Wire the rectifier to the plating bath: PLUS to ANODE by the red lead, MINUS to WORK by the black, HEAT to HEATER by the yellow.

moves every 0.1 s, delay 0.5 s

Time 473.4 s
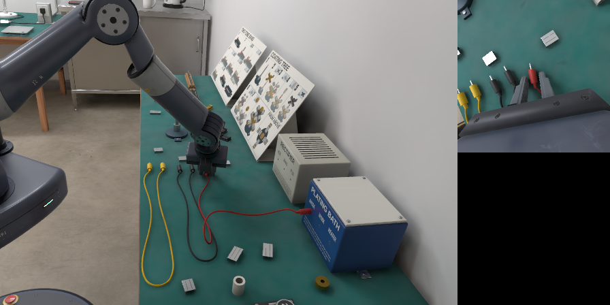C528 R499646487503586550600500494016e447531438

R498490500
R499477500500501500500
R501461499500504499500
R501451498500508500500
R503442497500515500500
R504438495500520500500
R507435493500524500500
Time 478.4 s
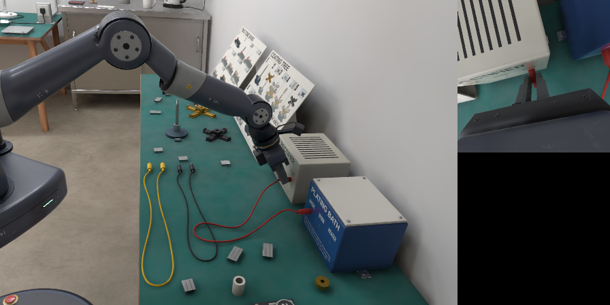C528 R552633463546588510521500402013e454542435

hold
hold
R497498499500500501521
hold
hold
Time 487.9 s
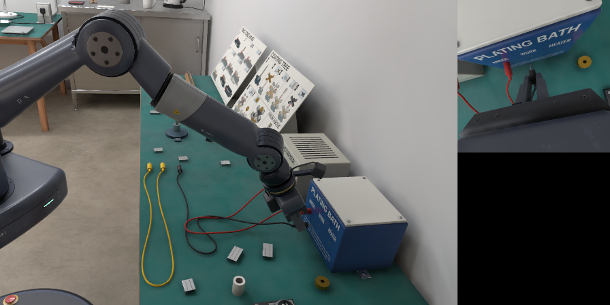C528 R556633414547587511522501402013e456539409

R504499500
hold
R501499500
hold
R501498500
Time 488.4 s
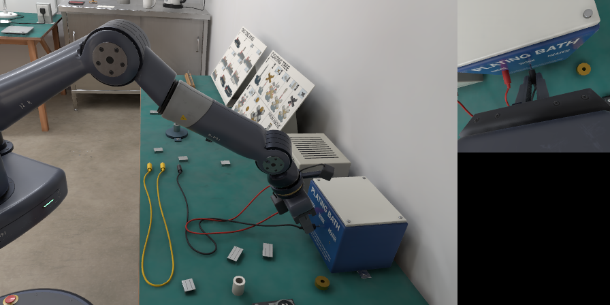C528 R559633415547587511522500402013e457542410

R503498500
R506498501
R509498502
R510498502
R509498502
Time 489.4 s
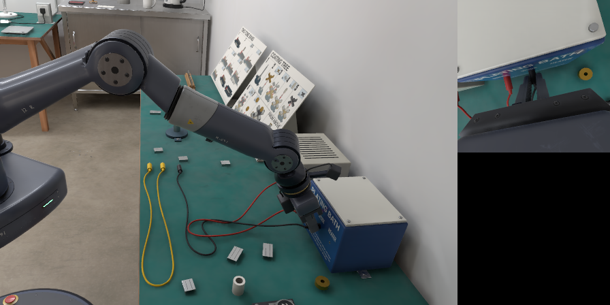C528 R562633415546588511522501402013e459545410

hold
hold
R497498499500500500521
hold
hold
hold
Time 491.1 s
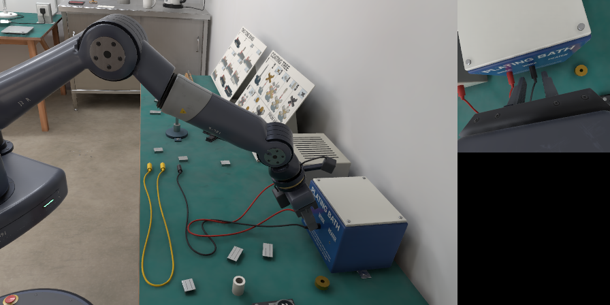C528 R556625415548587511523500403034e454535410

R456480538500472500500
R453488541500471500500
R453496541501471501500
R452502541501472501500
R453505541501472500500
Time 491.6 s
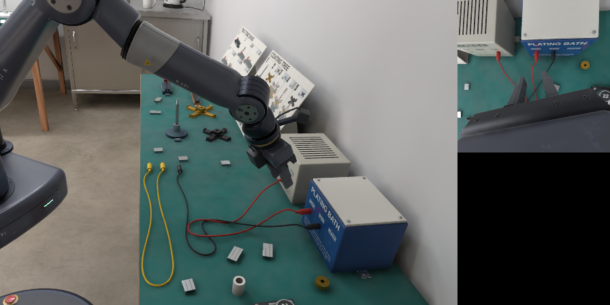C528 R537605427541587527556500417034e438515411

R453505541500472500500
R452506541500472501500
R453506540501473501500
R454508540501474500500
R456511538500475500500
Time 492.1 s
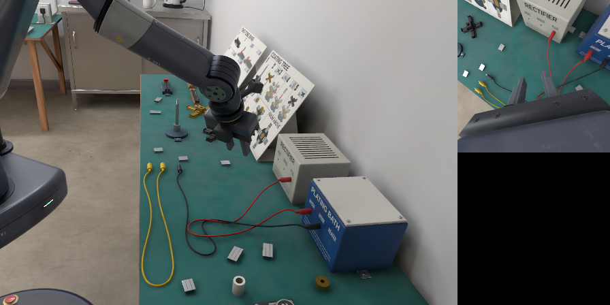C528 R512603450522587545591499458034e429507417

R462519534500479501500
R470528528501484501500
R482535519501490500500
R491539510500496500500
R496535506
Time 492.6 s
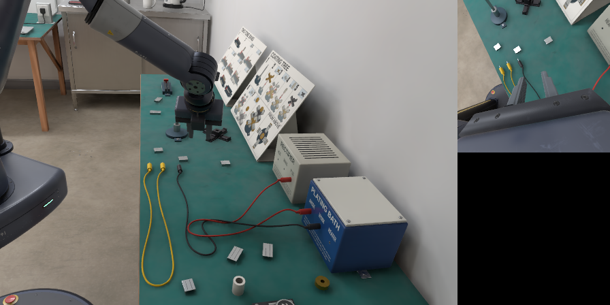C528 R487608473497587549600499507034e425505426

R498527504
R499515501
R499506500
hold
hold
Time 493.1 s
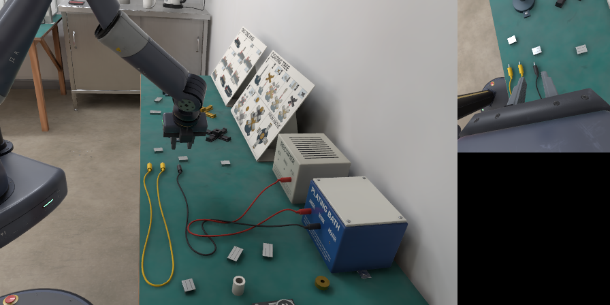C528 R478627483488587548597500523034e433514434

hold
R498507503
R497516508
R497523511
R496525511
R497523507
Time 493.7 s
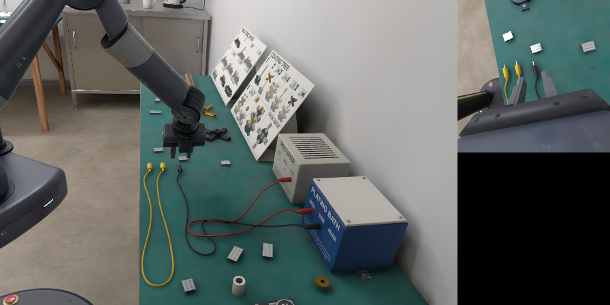C528 R478631484488587549597500523034e435516435

R499517502
R500510499
R499506499
R499503499
hold
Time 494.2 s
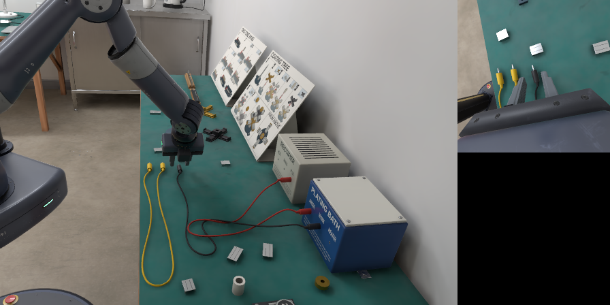C528 R477643489488587549597500523034e440523440

hold
R499499499500501500466
hold
hold
hold
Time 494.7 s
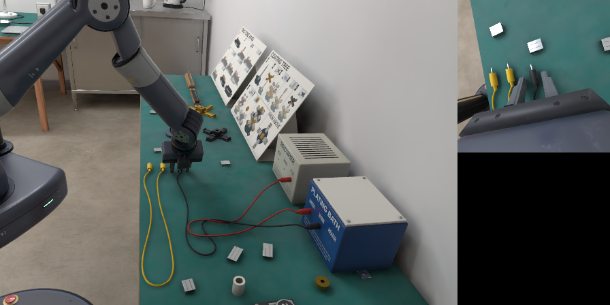C528 R477646489488587549597500523034e442526441

hold
hold
hold
hold
R499490500
R500478500
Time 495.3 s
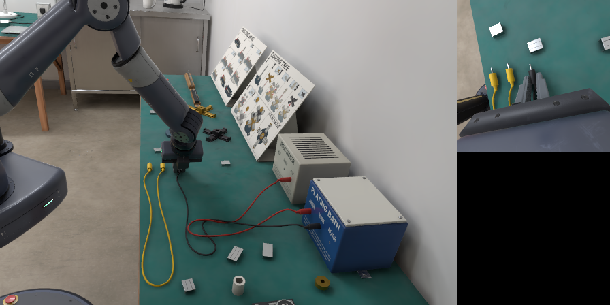C528 R477646489489587549598500522013e441526441

R500464499500503500500
R501454499500507500500
R504446498500513500500
R506441498500518500500
R507440497500521500500
R509440497500523500500
R514442496500525500500
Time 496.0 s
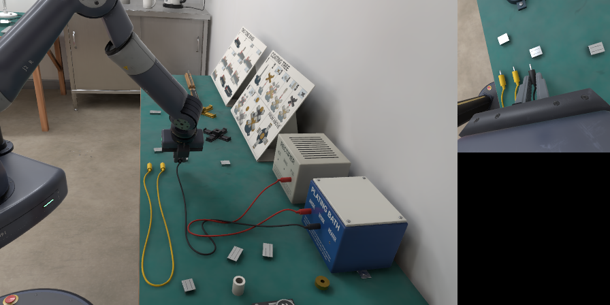C528 R478632488492587549599500517013e434516438

R521446494500526500500
R533457490500527500500
R545468486501529500500
R552487484501528500500
R553506485500526500500
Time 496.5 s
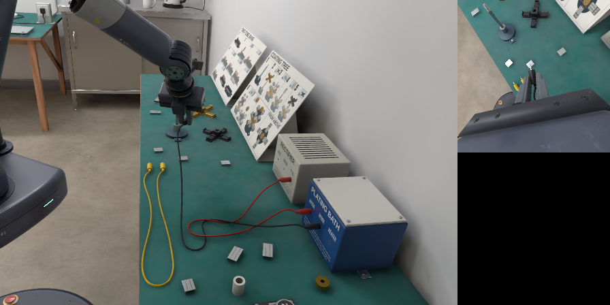C528 R483599487513587548597500475013e413500430

R551524487500527500500
R544537490500526499500
R536547493500525499500
R530552496500524499500
R525551499500521499500
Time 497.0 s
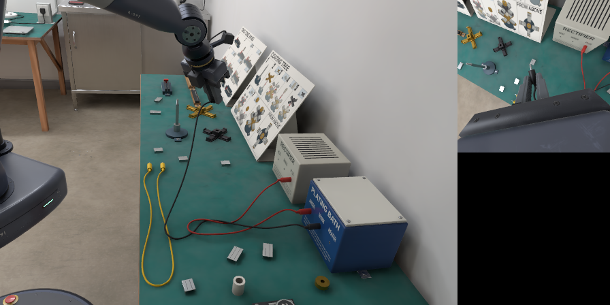C528 R507587480534587536572501431013e417501429

R522549501500518499500
R521543502500512500500
R520536503500507500500
R519531503
R516525503
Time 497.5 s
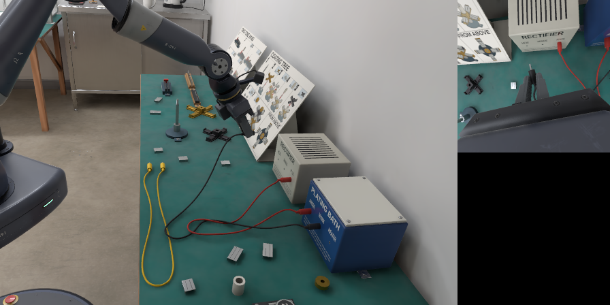C528 R527612476547587517534500406013e434516437

R510515502
R505507501
hold
hold
R499499500
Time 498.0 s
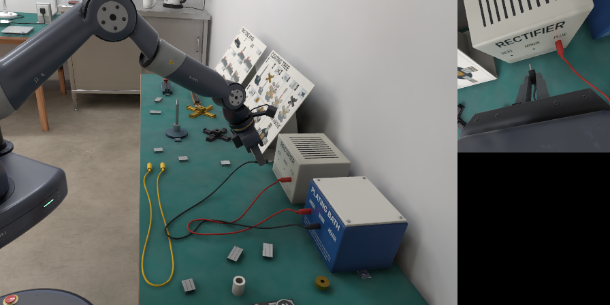C528 R539632478548587511522500402013e446533443

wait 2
R499499499
R500499498
R505498493
R510498489
R510498491
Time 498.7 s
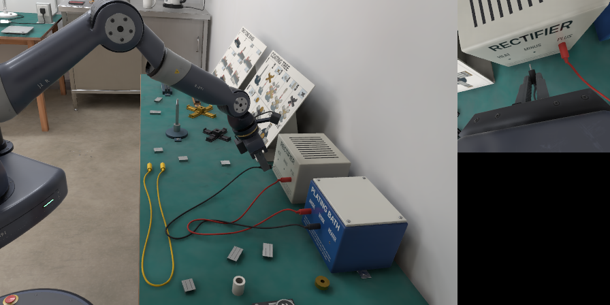C528 R540633479549587511522500402013e448536443

R507498498
R506498501
R506499501
R506499501
R506499502
R504498501
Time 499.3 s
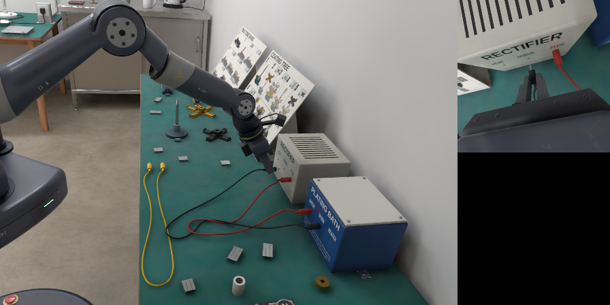C528 R545633475549587511522500402013e450538442

hold
hold
R505498501
R507498501
R509498502
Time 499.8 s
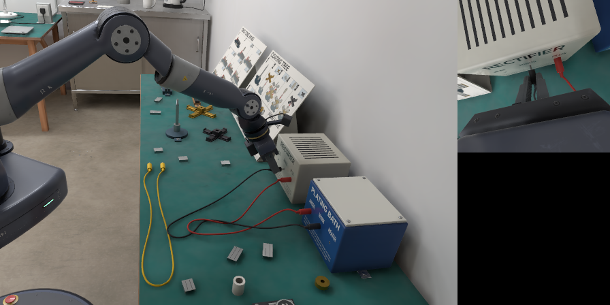C528 R548633476548587511522500402013e451541442

R510498502
R510498502
hold
hold
R502498500
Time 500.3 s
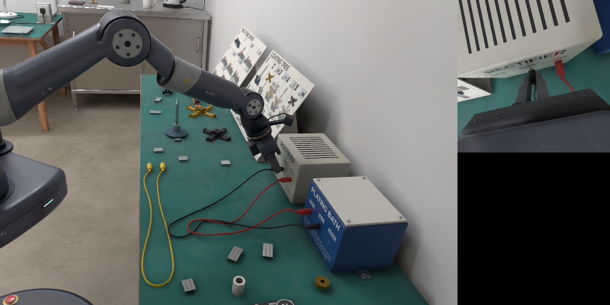C528 R549633476547587511522500402013e452543442

R498499499
R497499499
hold
hold
R497499499500500500521
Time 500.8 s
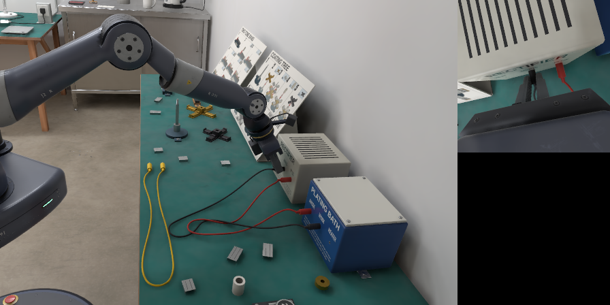C528 R550633477547587510522500402013e452544442

hold
hold
hold
hold
hold
R497494499
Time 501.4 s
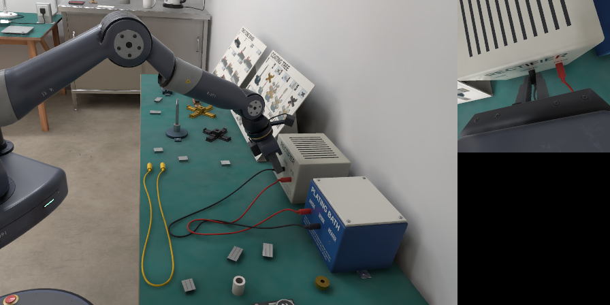C528 R549633476549587511522500402018e452542442

R493486498
R486476497
R479466496500498500500
R472459496500492500500
R465456498500484500500
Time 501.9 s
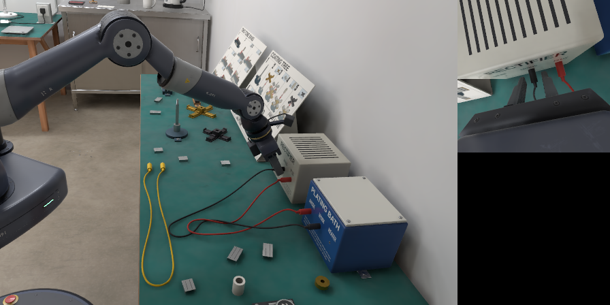C528 R549632476549587511522500402034e451542442

R459459499500477500500
R455465501500472501500
R450474502500469501500
R446485503500467500500
R444494503500467500500
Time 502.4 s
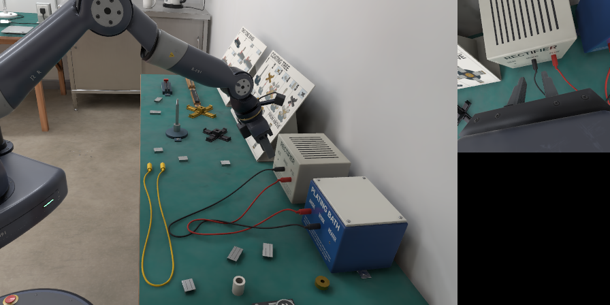C528 R534612475547586519538500408034e440522437

R443501503500468501500
R442505504500468501500
R440506504500468501500
R442509504500469501500
R445512504500470501500
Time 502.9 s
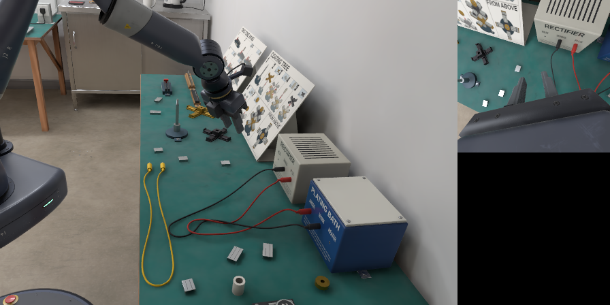C528 R509602477531586540580499440034e424506429

R450519505500473501500
R460526506500479500500
R473534506500486500500
R486539506500493501500
R494537505
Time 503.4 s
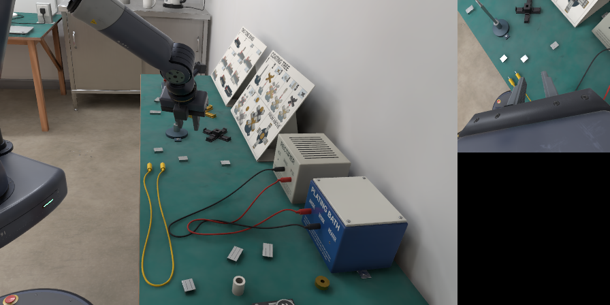C528 R478607480503587550600500494034e417501428

R497529504
R498518502
R499509500
hold
hold
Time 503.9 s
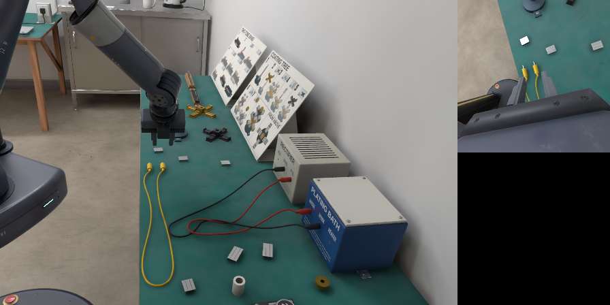C528 R465626483491587549599500517034e425507434

hold
R499508504
R498517508500499500500
R498523510500498499500
R497525510
R498523506
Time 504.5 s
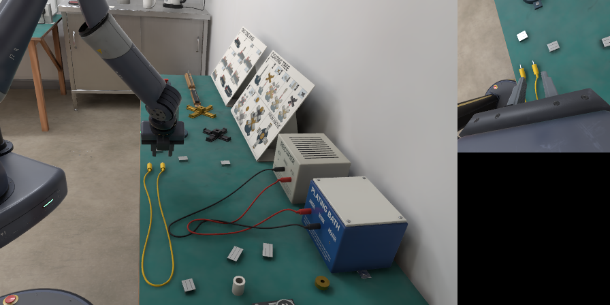C528 R465631484491587549599500517034e428510436

R499518502
R499512499
R499506499
hold
hold
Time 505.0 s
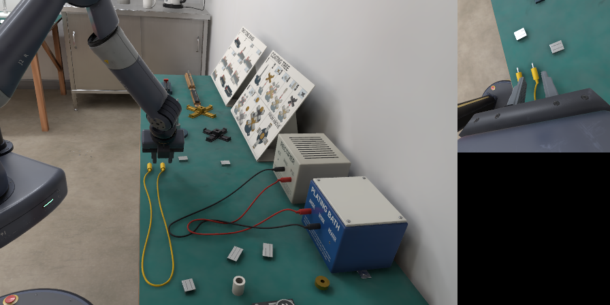C528 R464642489491587549598500519034e434518442

R500499500500500500466
hold
hold
R499500499
hold
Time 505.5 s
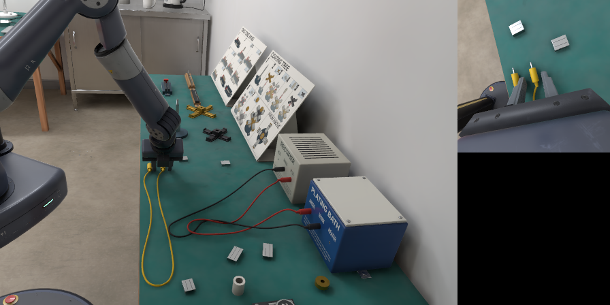C528 R464647489491587549598500519034e436521443

hold
hold
hold
R499490499
R500479499
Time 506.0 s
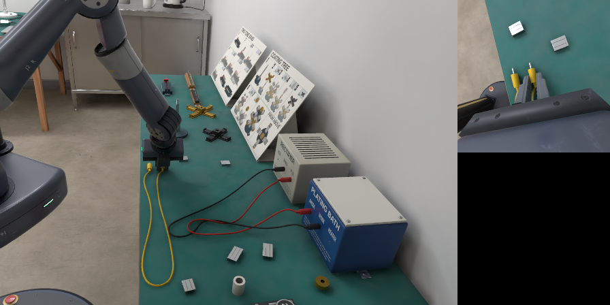C528 R464646489491587549598500519013e436521443

R503466496500502500500
R507458491500505500500
R514453482500509500500
R520453475501512500500
R524453472501514500500
R525454471500515501500
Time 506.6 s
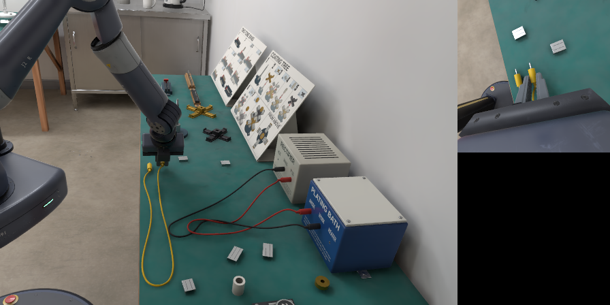C528 R465638489492587549598500517013e432515440

R526455470500515500500
R527458468500515500500
R529461466500516500500
R531465464500516500500
R533469461500516500500
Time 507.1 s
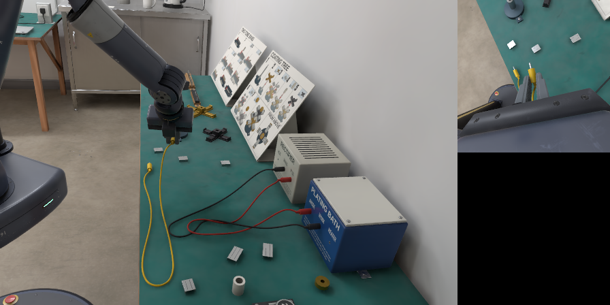C528 R476612475503586550600500494013e419502426

R534474459499516500500
R536478458499516500500
R537482457500516499500
R539486455500516499500
R537490456500516500500
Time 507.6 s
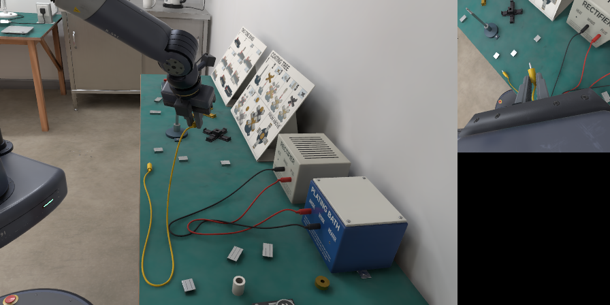C528 R493592456517586547594501465013e412497417

R538494456500516500500
R540498455500517499500
R540505456500518499500
R538513458500519499500
R534526465499519500500
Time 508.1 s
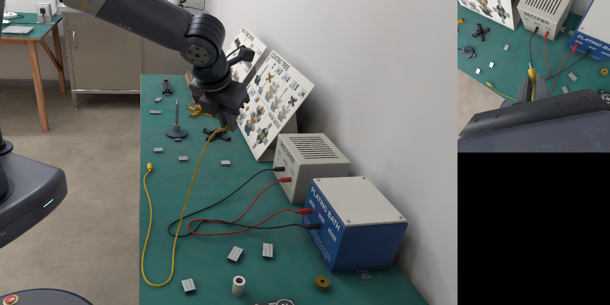C528 R513583432530587539578501438013e418500410

R530537472499519500500
R523548482499518499500
R517555489500517499500
R514555495500514499500
R514551497500511499500
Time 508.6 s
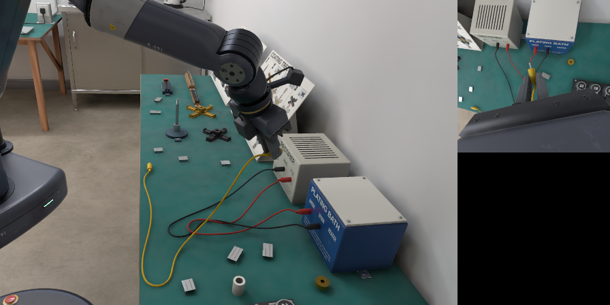C528 R534588409542587527553501415013e431509404

R515542500499508500500
R516536503499505500500
R517529504500502499500
R516524504
R510514503
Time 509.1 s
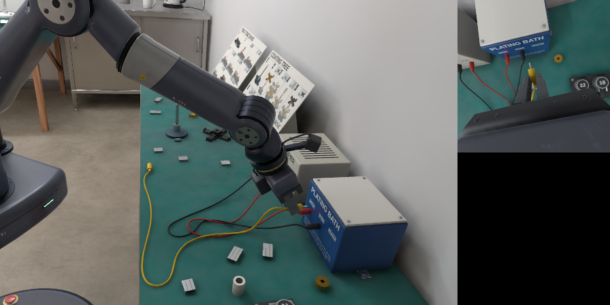C528 R546616402548587514526501404013e445523403

R504507502
R501502500
R500500500
hold
hold
